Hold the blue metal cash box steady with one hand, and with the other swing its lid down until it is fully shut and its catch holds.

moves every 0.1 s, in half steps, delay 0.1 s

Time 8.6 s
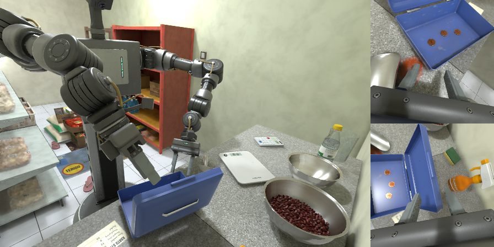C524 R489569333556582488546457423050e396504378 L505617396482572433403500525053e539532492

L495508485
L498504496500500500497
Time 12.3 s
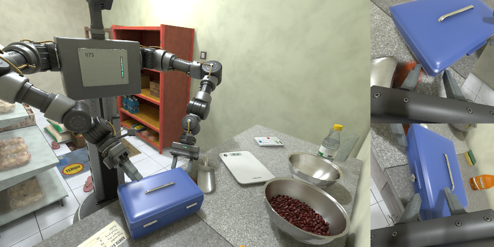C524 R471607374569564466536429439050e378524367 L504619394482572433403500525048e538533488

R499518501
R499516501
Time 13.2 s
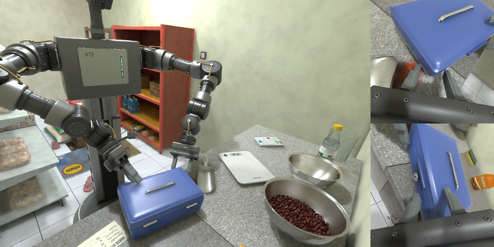C524 R470610375570563466535428440050e377529366 L504619394482572433403500525052e537533488

R483464519501500501518 L504482514499500499506
R475448518 L507466528e514472523
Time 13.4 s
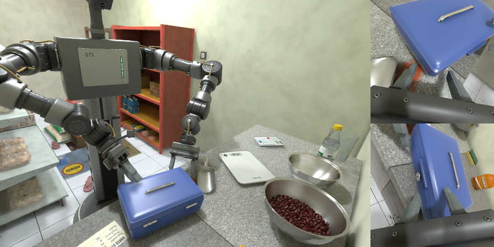C524 R469609376569564466536429439050e376528366 L504618394482572433403499525064e538533489

R467438516500500500534 L509454538500500500514
R462436512 L511438542
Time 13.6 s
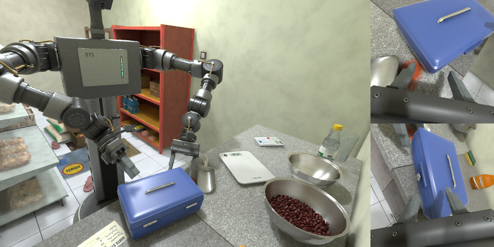C524 R467604378569564466536429439062e375524366 L505615396483572432403500525070e539531491

R464438510500500500519 L511428542500500500511
R468444509 L511428539
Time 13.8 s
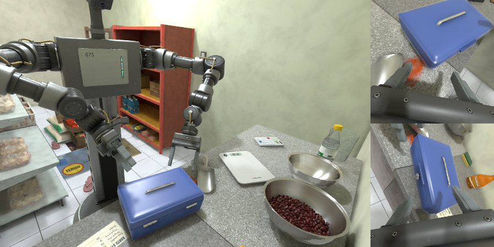C524 R463597380569564466536429439084e372519365 L506609401483572433403500525084e541526496

R474452508501500501504 L507440534500500500504e512452540
R482468505 L507458525
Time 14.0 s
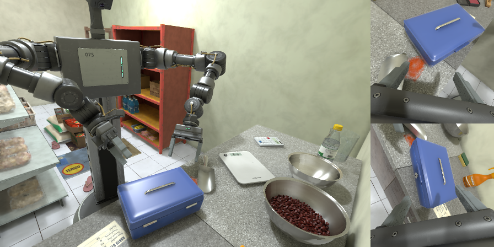C524 R459591381569564466536429439095e369514365 L507601405483572432403500525095e544521501

R487478502 L505470515
R494490500 L502486507
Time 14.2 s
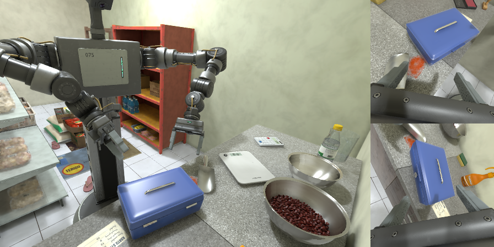C524 R457587381569564467536430439099e368510365 L508597408483571432403500525099e544517504

hold
hold
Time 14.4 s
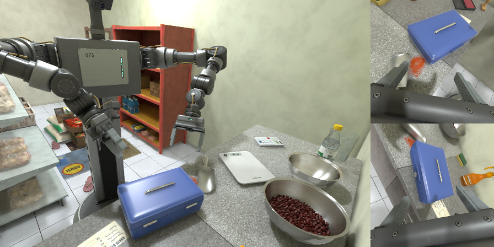C524 R457586381569564467536430439099e367508365 L508595409483572432403500525099e545516506

hold
hold
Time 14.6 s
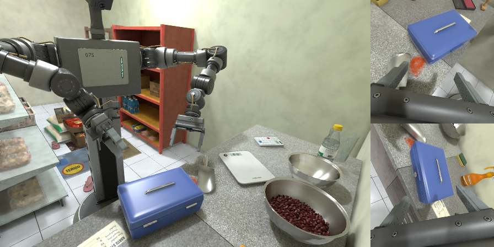C524 R457586381569564467536430439099e367508365 L508595409483572432403500525099e545516506

hold
hold
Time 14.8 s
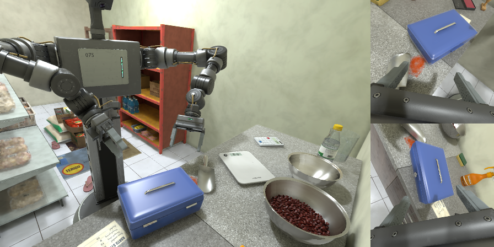C524 R457586381569564467536430439099e367508365 L508595409483572432403500525099e545516506

hold
hold
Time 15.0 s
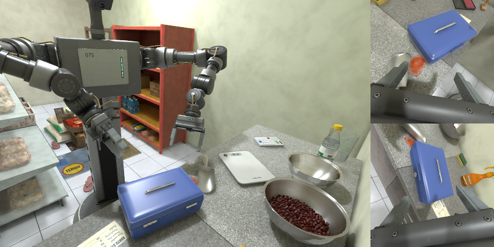C524 R457586381569564467536430439099e367508365 L508595409483572432403500525099e545516506

hold
hold
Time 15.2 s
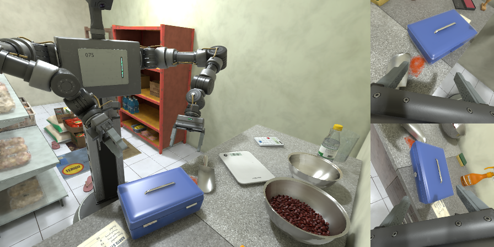C524 R457586381569564467536430439099e367508365 L508595409483572432403500525099e545516506

done
